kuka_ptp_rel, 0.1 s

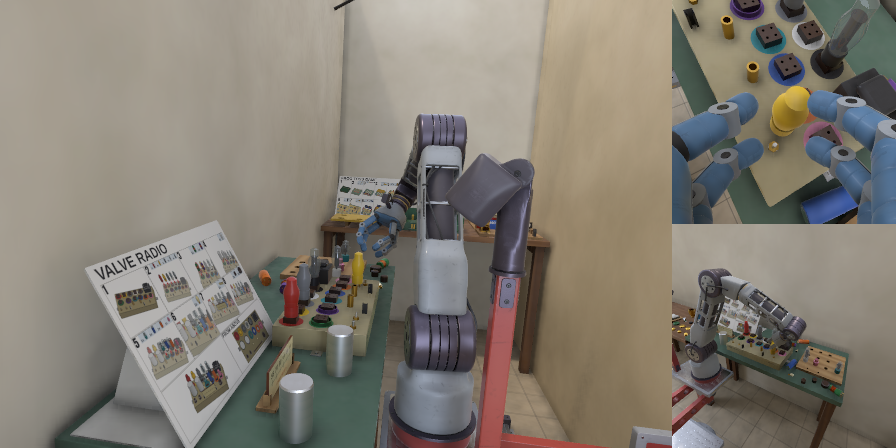R joints 83 18 98 31 98 -64, 493 -380 148, 45 56 -70, 87 -47 18, 32, tips 18 -25 147, 18 24 147, -18 24 147, -18 -24 146. Torso joints 217. Base. Camera 403 829 426, 15 -97 -18, -99 -16 4

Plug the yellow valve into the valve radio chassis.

PTP_REL {A1 -3.14, A2 -1.45, A3 -0.93, A4 -4.28, A5 -1.44, A6 -0.10}
GRIP(33.8)
